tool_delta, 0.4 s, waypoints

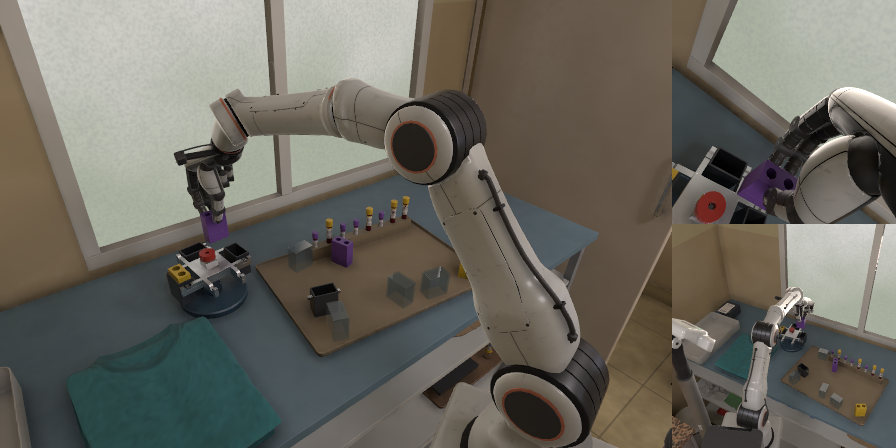R -285 503 879, 0 100 3, -65 -3 76, 23, tips 21 43 176, 33 87 178, 9 88 177, -14 60 80, -31 59 72. Base. Camera 709, 1 52 85, 100 -1 0

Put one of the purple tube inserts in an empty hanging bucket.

R550530516499501494485t502521493i498489497m500490496r500500500l501500500 B500500500
